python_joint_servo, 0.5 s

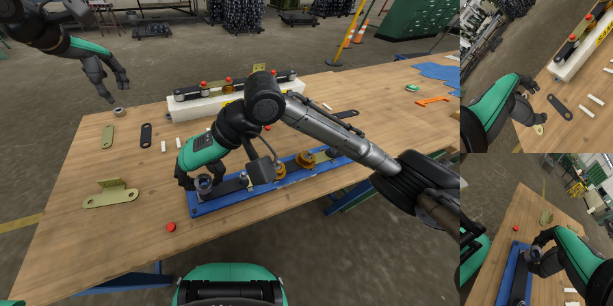R joints 70 28 -59 125 80 -80 -9, 330 60 84, 1 0 -100, -9 100 0, 35, tips 15 21 124, 24 71 125, 6 71 125, -10 42 56, -22 42 51. L joints 109 72 -81 109 76 -76 38, 548 303 183, 0 0 -100, -100 0 0, 54, tips 15 -12 125, 24 -81 125, 6 -81 126, -10 -40 66, -21 -39 60. Torso joints 199. Base. Head 0 40. Camera 162 0 391, 64 0 -77, 0 -100 0
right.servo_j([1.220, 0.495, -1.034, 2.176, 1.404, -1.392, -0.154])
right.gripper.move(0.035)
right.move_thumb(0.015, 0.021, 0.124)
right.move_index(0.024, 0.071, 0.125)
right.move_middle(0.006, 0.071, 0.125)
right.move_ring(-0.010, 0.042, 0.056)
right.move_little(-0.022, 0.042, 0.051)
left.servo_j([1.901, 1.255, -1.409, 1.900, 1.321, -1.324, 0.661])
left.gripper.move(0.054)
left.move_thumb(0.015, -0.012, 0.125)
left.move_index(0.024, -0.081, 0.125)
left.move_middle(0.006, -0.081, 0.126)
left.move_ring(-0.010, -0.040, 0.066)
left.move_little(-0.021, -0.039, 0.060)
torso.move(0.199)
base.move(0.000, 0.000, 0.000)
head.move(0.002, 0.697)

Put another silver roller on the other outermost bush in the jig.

right.servo_j([1.188, 0.503, -1.067, 2.168, 1.370, -1.369, -0.186])
right.gripper.move(0.020)
right.move_thumb(0.016, 0.037, 0.121)
right.move_index(0.023, 0.063, 0.123)
right.move_middle(0.006, 0.064, 0.123)
right.move_ring(-0.010, 0.042, 0.057)
right.move_little(-0.021, 0.041, 0.051)
left.servo_j([1.902, 1.255, -1.409, 1.901, 1.321, -1.325, 0.661])
left.move_ring(-0.010, -0.040, 0.065)
